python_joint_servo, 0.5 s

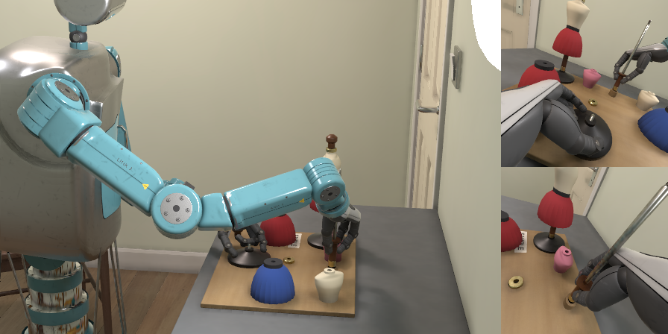R joints 58 17 -24 63 59 -77 -21, 624 -148 857, -17 21 -96, 77 64 0, 8, tips 15 36 124, 24 58 124, 6 59 124. L joints 12 12 -52 109 -31 -45 115, 446 -57 811, 37 -79 -49, -91 -42 -1, 35, tips 16 -12 124, 15 -81 125, 6 -43 74. Torso joints 266. Base. Camera 453 -1709 1504, 0 96 -29, 100 0 1
right.servo_j([1.018, 0.290, -0.422, 1.091, 1.023, -1.340, -0.369])
right.gripper.move(0.008)
right.move_thumb(0.015, 0.036, 0.124)
right.move_index(0.024, 0.058, 0.124)
right.move_middle(0.006, 0.059, 0.124)
left.servo_j([0.209, 0.214, -0.905, 1.910, -0.539, -0.786, 2.004])
left.gripper.move(0.035)
left.move_thumb(0.016, -0.012, 0.124)
left.move_index(0.015, -0.081, 0.125)
left.move_middle(0.006, -0.043, 0.074)
torso.move(0.266)
base.move(0.000, 0.000, 0.000)

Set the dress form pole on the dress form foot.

right.servo_j([1.085, 0.282, -0.438, 1.074, 1.127, -1.485, -0.530])
right.gripper.move(0.000)
right.move_thumb(0.017, 0.051, 0.118)
right.move_index(0.023, 0.051, 0.122)
right.move_middle(0.006, 0.052, 0.121)
left.servo_j([0.208, 0.212, -0.905, 1.895, -0.541, -0.781, 2.006])
left.gripper.move(0.033)
left.move_thumb(0.010, -0.014, 0.124)
left.move_index(0.014, -0.081, 0.125)
